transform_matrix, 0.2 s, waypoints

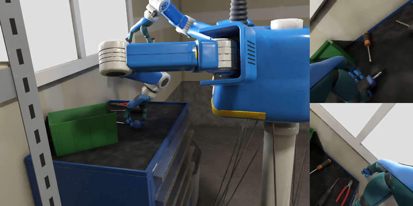R 498 -112 319, 0 0 -100, 100 0 0, 96, tips 15 -12 123, 21 106 124, 4 106 125. L 455 90 22, 0 0 -100, -92 -40 0, 27, tips 15 -26 124, 21 -68 125, 4 -69 125. Camera -3 1090 461, 33 -89 -31, -94 -33 -7
right matrix: 0.000 1.000 -0.002 0.498 1.000 0.000 -0.001 -0.112 -0.001 -0.002 -1.000 0.319; gripper: 0.096; thumb: 0.015 -0.012 0.123; index: 0.021 0.106 0.124; middle: 0.004 0.106 0.125
left matrix: 0.398 -0.917 0.001 0.455 -0.917 -0.398 -0.002 0.090 0.003 0.000 -1.000 0.022; gripper: 0.027; thumb: 0.015 -0.026 0.124; index: 0.021 -0.068 0.125; middle: 0.004 -0.069 0.125

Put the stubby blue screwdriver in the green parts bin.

right matrix: 0.000 1.000 -0.001 0.498 1.000 0.000 -0.001 -0.112 -0.001 -0.001 -1.000 0.319
left matrix: 0.398 -0.917 0.002 0.455 -0.917 -0.398 -0.002 0.090 0.002 -0.001 -1.000 0.023; gripper: 0.012; thumb: 0.019 -0.060 0.110; index: 0.020 -0.044 0.116; middle: 0.005 -0.056 0.120
